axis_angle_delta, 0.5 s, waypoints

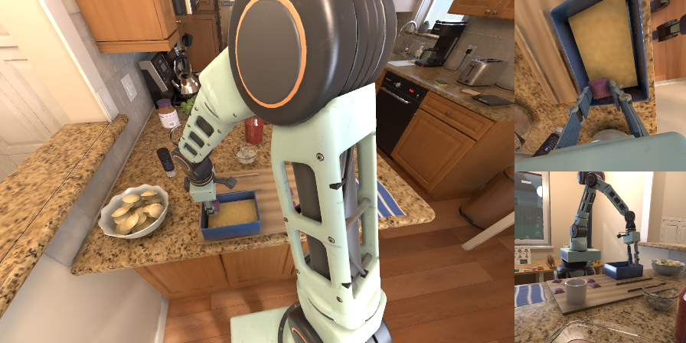R 435 210 1009, 23 0 -97, -97 1 -23, 42. Base. Camera 2 122 1552, 72 -12 -68, -16 -99 0

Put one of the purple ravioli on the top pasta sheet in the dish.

position: 0.4 0.0 -1.5; rotation: 0.31 -0.92 0.22 0.1; gripper: 4.7
base: 0.0 0.0 0.0
